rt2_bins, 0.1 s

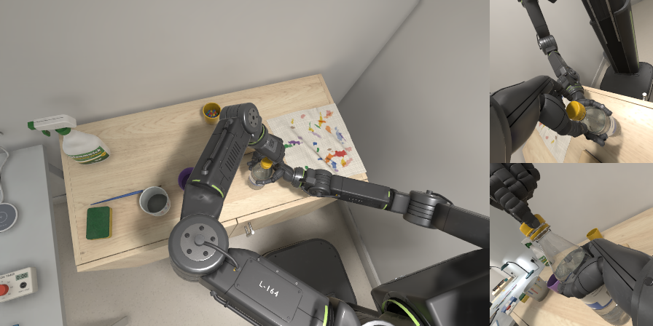R 474 218 119, -7 99 -12, 100 8 0, 43, tips 13 14 104, 17 77 107, 3 64 106, -11 70 102, -23 81 89. L 475 198 214, 0 0 -100, 53 85 0, 32, tips 13 -8 105, 12 -69 105, 5 -37 62, -8 -34 55, -18 -33 50. Camera 272 404 956, 28 -19 -94, -30 -95 10

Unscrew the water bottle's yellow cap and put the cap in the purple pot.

0 128 128 128 128 128 128 165 128 128 128 128 128 128 128 128 128 128 132 128 128 127 129 128 128 128 128 128 128 168 128 127 128 129 130 128 128 128 128 128 128 128 128 128 128
